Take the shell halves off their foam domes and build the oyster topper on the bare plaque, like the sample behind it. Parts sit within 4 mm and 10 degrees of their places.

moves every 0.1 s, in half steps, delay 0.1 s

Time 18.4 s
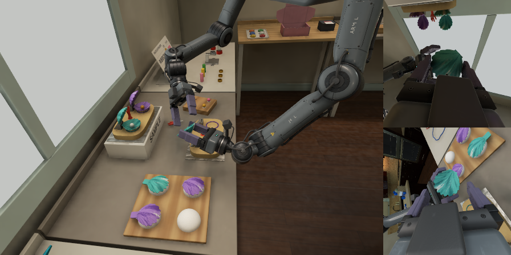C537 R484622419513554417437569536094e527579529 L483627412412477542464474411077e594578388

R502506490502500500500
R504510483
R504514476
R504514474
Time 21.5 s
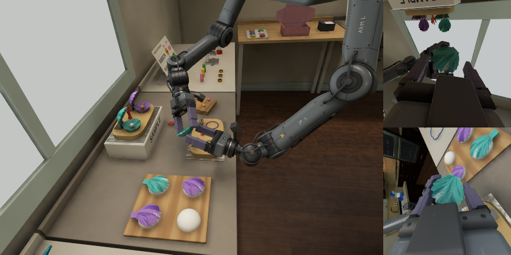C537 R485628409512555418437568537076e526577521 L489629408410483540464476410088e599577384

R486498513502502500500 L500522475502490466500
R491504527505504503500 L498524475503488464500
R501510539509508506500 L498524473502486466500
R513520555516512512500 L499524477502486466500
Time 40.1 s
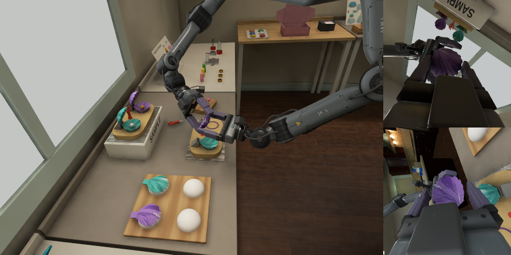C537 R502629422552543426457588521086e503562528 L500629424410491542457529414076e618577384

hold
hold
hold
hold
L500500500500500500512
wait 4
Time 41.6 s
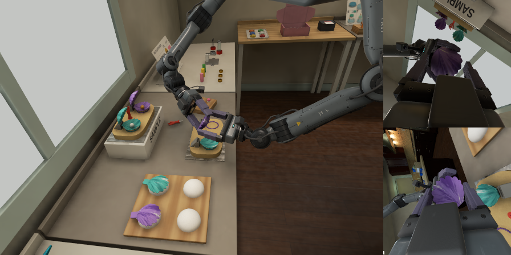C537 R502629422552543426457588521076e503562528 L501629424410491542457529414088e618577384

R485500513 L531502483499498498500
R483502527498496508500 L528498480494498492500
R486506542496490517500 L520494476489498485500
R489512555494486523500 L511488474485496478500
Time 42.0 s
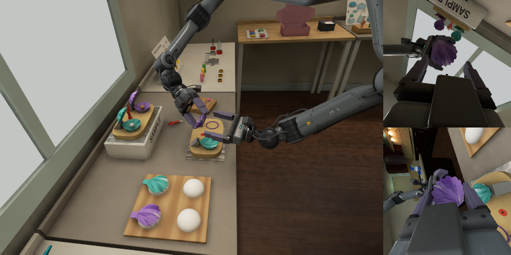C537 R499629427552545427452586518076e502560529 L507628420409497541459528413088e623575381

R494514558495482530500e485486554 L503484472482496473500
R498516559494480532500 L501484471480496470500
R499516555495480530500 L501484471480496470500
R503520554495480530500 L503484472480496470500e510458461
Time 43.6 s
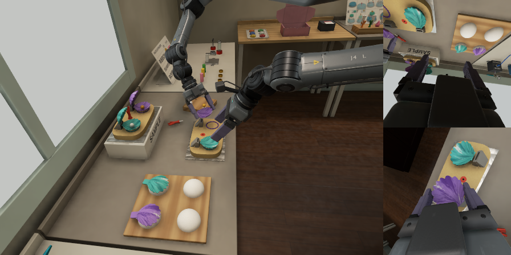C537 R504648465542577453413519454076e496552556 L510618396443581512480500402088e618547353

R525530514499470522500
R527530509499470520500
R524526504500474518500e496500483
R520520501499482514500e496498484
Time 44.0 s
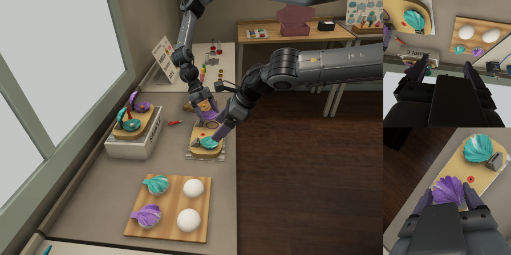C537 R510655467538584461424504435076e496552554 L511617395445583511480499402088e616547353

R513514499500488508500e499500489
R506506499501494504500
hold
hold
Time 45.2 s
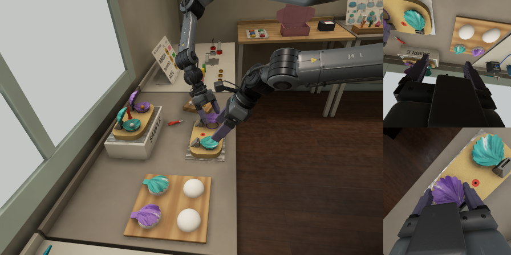C537 R512658467536586464429500429076e496553551 L511618395445583511480500402088e616547353

R502524500
R500522500
R498514501
R500506502
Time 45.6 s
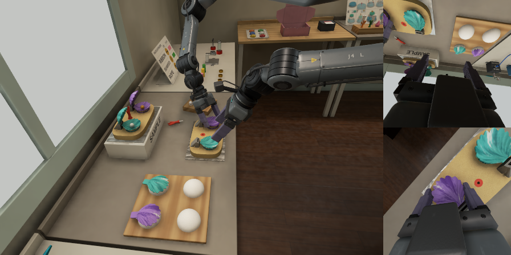C537 R513663467536585463429500429076e497556550 L511618395445583511480500402088e616547353

R500502500
hold
hold
hold
R500500500500500500512
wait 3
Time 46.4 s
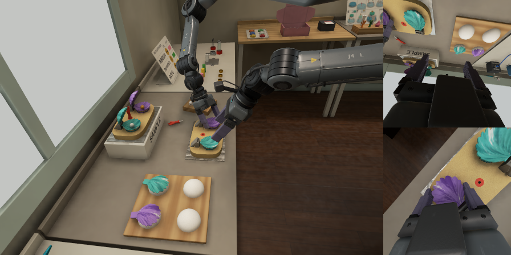C537 R513664467536585463429500429076e498556549 L511618395445583511480500402088e616547353

hold
hold
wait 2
R498494501
R497484503
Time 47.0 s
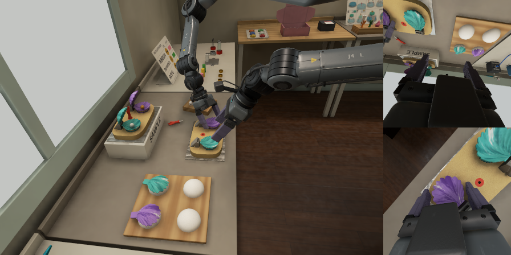C537 R513664467536585463429500429088e498556549 L511618395445583511480500402088e616547353

R492470506
R491462510
R488462516502506500500
R487466519506514499460
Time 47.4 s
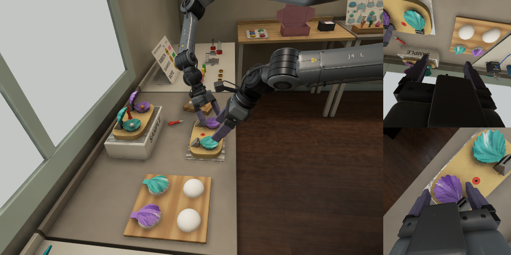C537 R511658469536586463429499430088e496553553 L511617395445583511480500402088e616547353

R486476523508522500460
R485486527510528502460
R486492532512532503500
R486496534512534503500
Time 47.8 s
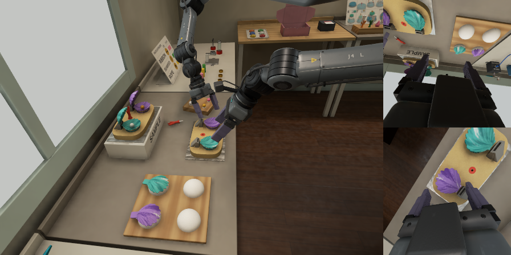C537 R508653474529588463419503442088e496550561 L511618395445583511480500402088e616547353

R484496533510534502460
R484496533508534502467
R484498533507536504500e510490535
R486498534507536504500
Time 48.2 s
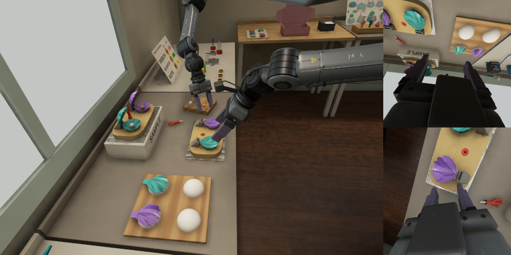C537 R504651481518591464406505465048e499549570 L511618395445583511480500402088e616547353

R484496533505534503500
R484498533505534503500
R484500533505536503500
R484500531503536503500
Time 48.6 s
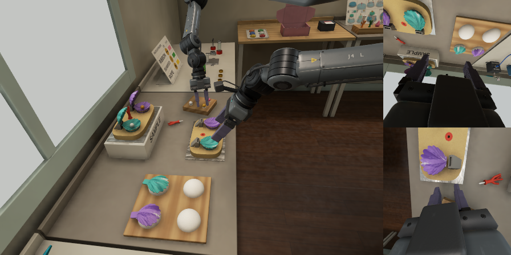C537 R501651489505594465400503492034e501547578 L511618395445583511480500402088e616547353

R484500533501536502500
R484500533501536504500
R486502534501536504500
R484502533499536504500
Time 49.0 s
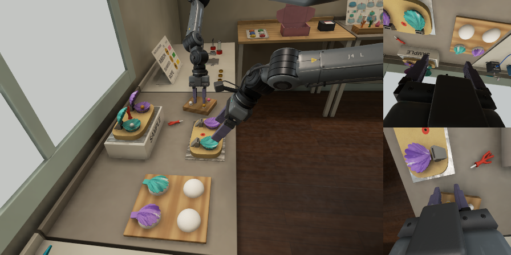C537 R497651496493594467402500521034e506546585 L511618395445583511480500402088e616547353

R484502533499536506500
R486502534497536505500
R486504534497534505500
R483504535497534505500e514492520
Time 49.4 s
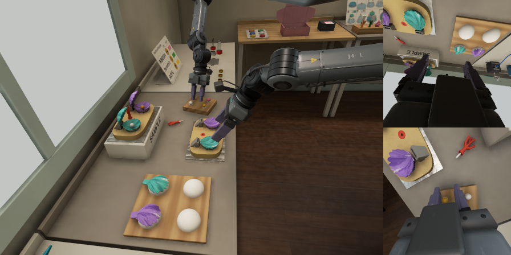C537 R494651503481593469412498547034e510545591 L511618395445583511480500402088e616547353

R484504533495536505500e512492517
R484504533492536506500
R486506534492534506500
R486506534492534506500
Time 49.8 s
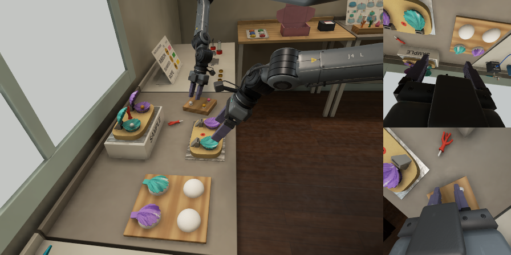C537 R490652511469591472428497569034e514544595 L511617395445583511480500402088e616547353

R484506531490532506500
R487506530490530506500
R490504522495522505500
R495504513497514503500
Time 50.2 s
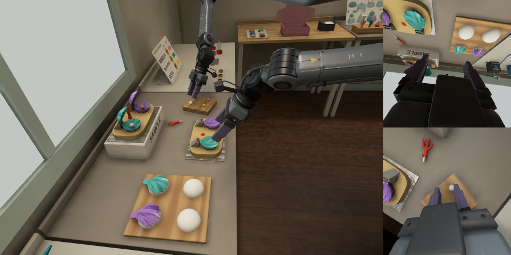C537 R487654518459588475447499585034e517544598 L511618395445583511480500402088e616547353

R495502505
hold
hold
R500500500
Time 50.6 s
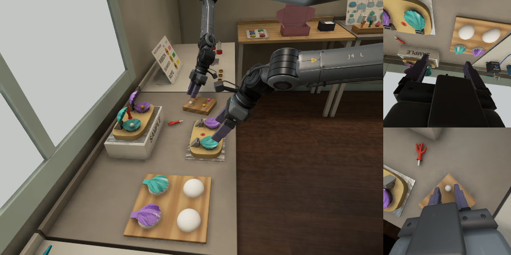C537 R486654520456587477453500588034e518545599 L511618395445583511480500402088e616547353

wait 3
R498508500
R497516497
R493526494
R491532494500502502500
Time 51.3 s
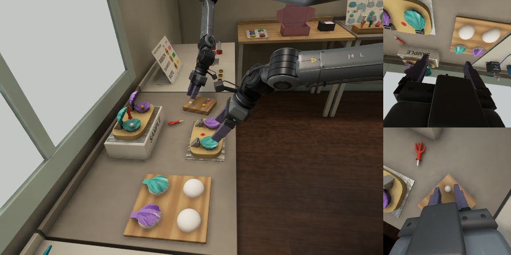C537 R485656520456587477453500588034e518546598 L511618395445583511480500402088e616547353

R491532494
R495530497500500500482
R494520499
R496512499
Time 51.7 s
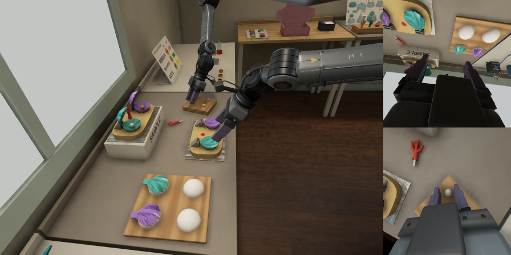C537 R483663519455586477453500588034e518551594 L511618395445583511480500402088e616547353

R498506500
hold
hold
hold
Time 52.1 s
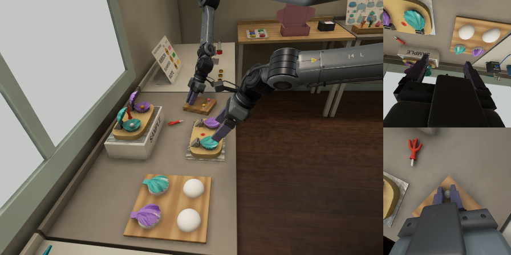C537 R483665518456587477453500588018e518552593 L511618395445583511480500402088e616547353

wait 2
R500494500
R500486500
R500474498e492482508
R502464492498498500500
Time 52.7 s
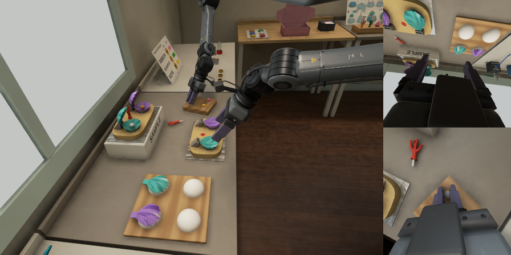C537 R483663518456587477453500588018e518551594 L511618395445583511480500402088e616547353

R507462471498496500500
R512464450500494500500
R517470422500490500500
R521476406500486500500
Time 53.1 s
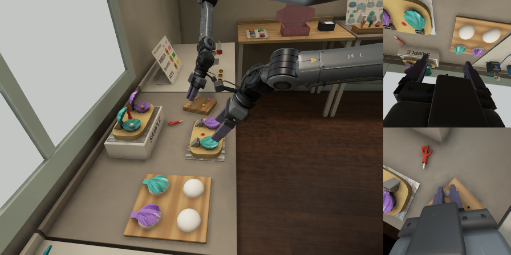C537 R485655512456586475451500587018e517548594 L511618396445583511480500402088e616547353

R522480400498486501500e481530452
R525484399498486501500e480532446
R525488399500486502500e484536440
R525492399500486502500e487536435
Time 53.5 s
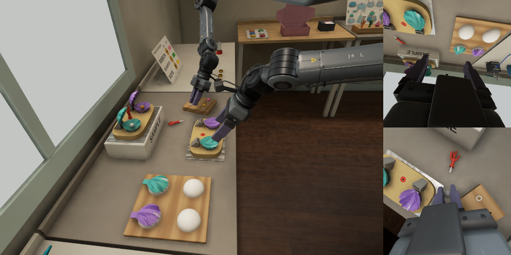C537 R490650491459586470442501581018e513555584 L511618395445583511480500402088e616547353

R523494397498486501500e490536432
R523496399498486501500e493534428
R525500399498486501500e494532424
R525504399498486501500e497528421
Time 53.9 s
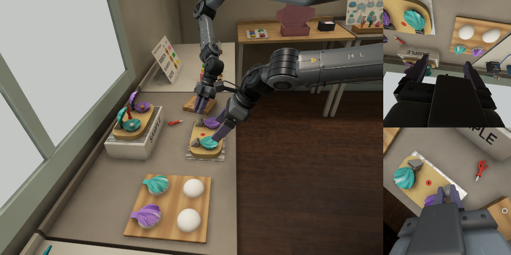C537 R495649468461585464433501575018e511563569 L511618395445583511480500402088e616547353

R525506399500486502500e500526418
R524510401500486502500e505524415
R523514405498488501500e508520418
R521514415498488501500e508514424
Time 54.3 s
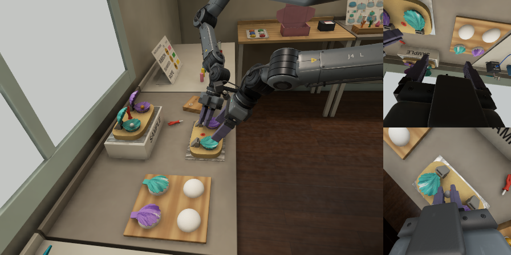C537 R501651445464584459426500567018e511569550 L511618395445583511480499402088e616547353

R515512438498492501500
R509508463500494502500
R504504484
hold
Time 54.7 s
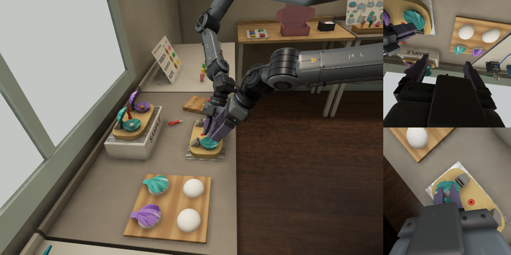C537 R504653431466583456421500562018e513571537 L511618395445583511480500402088e616547353

hold
hold
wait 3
R500504500
R500510500
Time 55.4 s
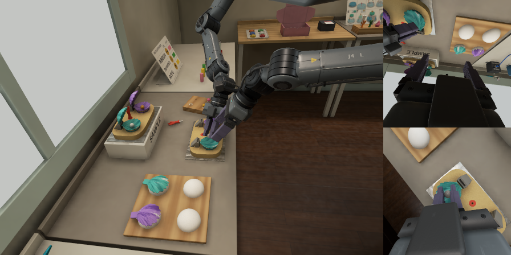C537 R504653431466583456421500562018e513571537 L511618395445583511480500402088e616547353

R502518500
R502522500
R502526500
R500526500
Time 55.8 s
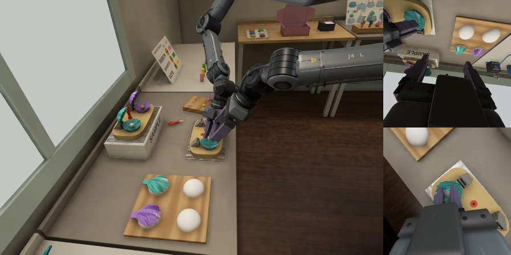C537 R505657431466583456421500562018e514572536 L511618395445583511480500402088e616547353

R500522500
R500516500
R502510500
hold
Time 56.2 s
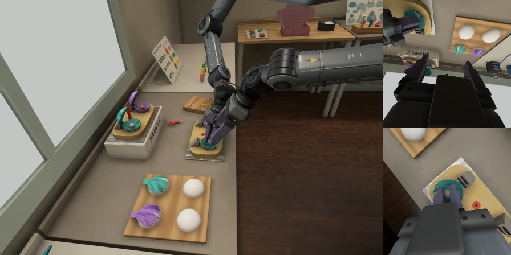C537 R505662430466583456421500561018e515573534 L511618395445583511480500402088e616547353

R500502500
hold
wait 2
R500500502500500500507
hold
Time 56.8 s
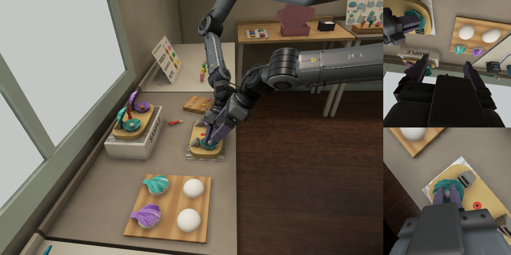C537 R505663431466583456421500562018e516573534 L511618395445583511480500402088e616547353

R500500500
hold
hold
hold
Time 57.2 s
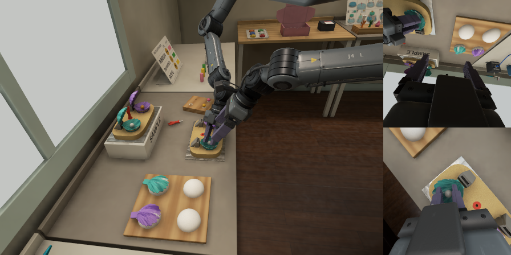C537 R505662431466583456421500562025e516573534 L511618395445583511480500402088e616547353

hold
hold
R501494502
R503486505
R504472507e488492516
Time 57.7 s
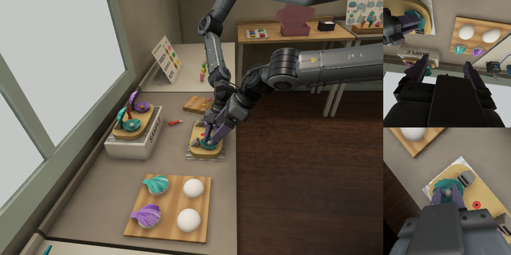C537 R505662431466583456421500562025e516573534 L511618395445583511480500402088e616547353

R507460512e484490523
R505458528500504500500e487490538
R505462547500506498509e490490551
R501472570500510498500e492488568
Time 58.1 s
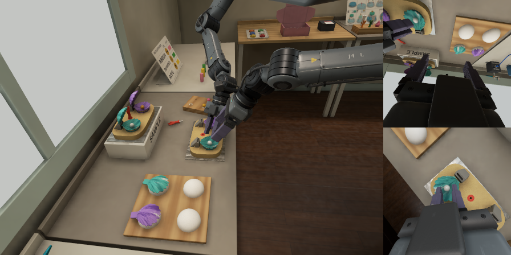C537 R506653436465583457422500563025e513571540 L511617395445583511480500402088e616547353

R498480592500514498500e493484581
R499486605503516497500e495480585
R497490606503516497500e500476584
R497496604502516499500e503472581
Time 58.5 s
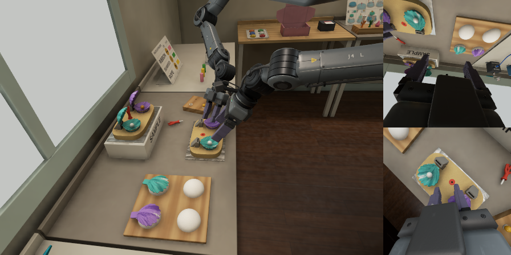C537 R506649457463584462429501571034e511568557 L511618396445583511480500402088e616547353

R497500606502518499500e504470577
R497504606502518499500e507468574
R497508606502516499500e511466571
R497512606500516498500e515464565
